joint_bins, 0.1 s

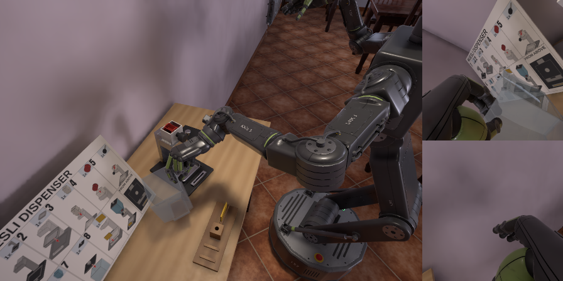R joints 55 47 -14 119 -127 88 -95, 529 -230 435, 43 65 -63, 86 -51 6, 96, tips 15 -12 123, 21 106 124, 4 106 125, -13 107 122, -28 104 102. L joints 44 88 -58 104 24 -85 78, 392 645 195, -13 48 -87, -55 -77 -34, 1, tips 16 -41 122, 23 -57 124, 5 -57 125, -10 -42 57, -22 -41 52. Torso joints 460. Base. Camera 28 910 762, 48 -55 -69, -76 -65 -1

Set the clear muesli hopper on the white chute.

128 128 128 128 128 128 128 255 128 128 128 128 128 128 128 128 128 128 128 128 128 128 128 132 135 134 133 134 137 113 0 128 128 128 128 128 128 128 129 128 128 128 128 128 128 128 128 128 128 128
